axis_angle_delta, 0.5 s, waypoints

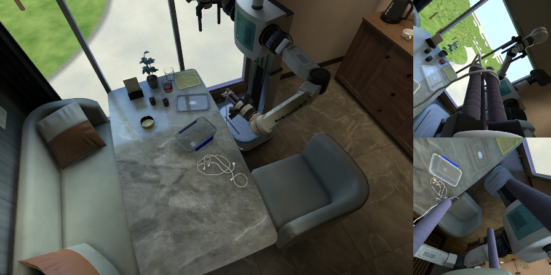R 427 37 1432, 0 0 -100, 0 -100 0, 116. L 548 426 1305, 14 -99 9, -30 4 95, 12. Camera 1035 1133 2218, -25 -49 -84, -86 51 -5

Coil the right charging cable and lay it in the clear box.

right position: 0.0 0.0 0.0; rotation: 0.84 -0.46 -0.27 0.1
left position: 0.2 0.3 0.0; rotation: 0.81 0.22 0.54 13.6; gripper: 0.9
